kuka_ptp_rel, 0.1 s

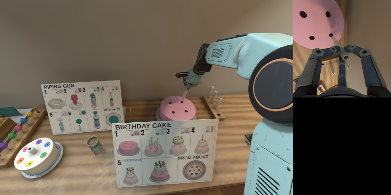R joints 10 16 86 7 44 17, 591 -91 1027, 40 -1 -91, 78 -51 35, 13, tips 0 -14 145, 13 7 145, -13 7 146. Torso joints 190. Base. Head -6 42. Camera 60 202 1445, 73 -7 -67, -10 -100 0

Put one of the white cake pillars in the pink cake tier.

PTP_REL {A1 -0.14, A2 -0.01, A3 0.06, A4 -0.10, A5 -0.08, A6 0.18}
GRIP(0.0)
